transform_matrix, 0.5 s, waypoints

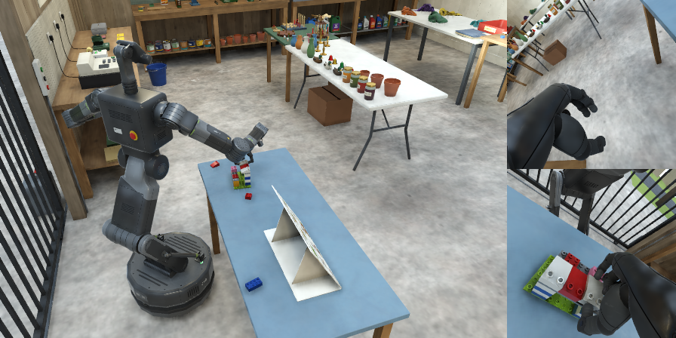R 379 -334 93, -1 -3 -100, -64 77 -2, 27, tips 16 19 107, 16 76 108, 6 45 63, -10 43 56, -22 42 51. L 362 339 172, 0 0 -100, -91 42 0, 41, tips 15 -19 124, 24 -74 125, 6 -75 125, -10 -40 66, -21 -39 60. Base. Camera -1116 -1297 1260, 71 43 -56, 50 -87 -3
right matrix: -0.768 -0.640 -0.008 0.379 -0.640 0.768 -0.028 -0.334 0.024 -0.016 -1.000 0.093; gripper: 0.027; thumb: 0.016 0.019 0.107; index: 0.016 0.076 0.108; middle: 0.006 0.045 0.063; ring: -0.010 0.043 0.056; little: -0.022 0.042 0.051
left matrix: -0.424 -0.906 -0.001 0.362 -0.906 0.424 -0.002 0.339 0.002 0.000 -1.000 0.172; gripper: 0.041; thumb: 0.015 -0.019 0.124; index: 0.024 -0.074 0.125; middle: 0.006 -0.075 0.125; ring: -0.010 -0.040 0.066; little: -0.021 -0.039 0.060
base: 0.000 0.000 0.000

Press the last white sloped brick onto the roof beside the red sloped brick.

right matrix: -0.768 -0.640 -0.009 0.379 -0.640 0.768 -0.028 -0.334 0.025 -0.016 -1.000 0.091; gripper: 0.011; thumb: 0.017 0.023 0.106; index: 0.017 0.071 0.107; middle: 0.006 0.045 0.062
left matrix: -0.423 -0.906 0.001 0.362 -0.906 0.423 -0.002 0.339 0.002 -0.002 -1.000 0.172; index: 0.024 -0.075 0.125; ring: -0.010 -0.041 0.065
